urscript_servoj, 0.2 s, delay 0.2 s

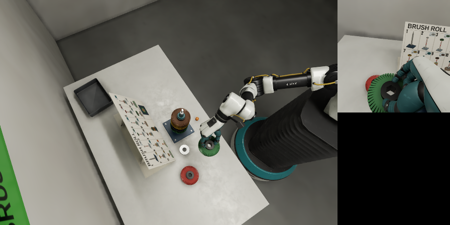R joints 33 47 103 44 -82 54, 574 -427 243, 28 41 -87, 83 -56 0, 23, tips 16 20 124, 14 72 125, 6 45 63, -10 42 56, -22 42 51. Torso joints 287. Base. Camera 864 -458 1145, -29 -22 -93, -64 76 2
servoj([0.5813, 0.8233, 1.8013, 0.7744, -1.4247, 0.9402])
rq_move(194)
set_thumb([0.016, 0.020, 0.124])
set_index([0.014, 0.072, 0.125])
set_middle([0.006, 0.045, 0.063])
set_ring([-0.010, 0.042, 0.056])
set_little([-0.022, 0.042, 0.051])
set_torso([0.287])
set_base([0.000, 0.000, 0.0000])

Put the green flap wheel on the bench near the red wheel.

servoj([0.4981, 0.5456, 1.8240, 0.5066, -1.4000, 0.8966])
rq_move(235)
set_thumb([0.017, 0.040, 0.119])
set_index([0.017, 0.053, 0.120])
set_middle([0.006, 0.044, 0.064])
set_little([-0.021, 0.041, 0.051])
set_base([0.000, 0.000, -0.0002])
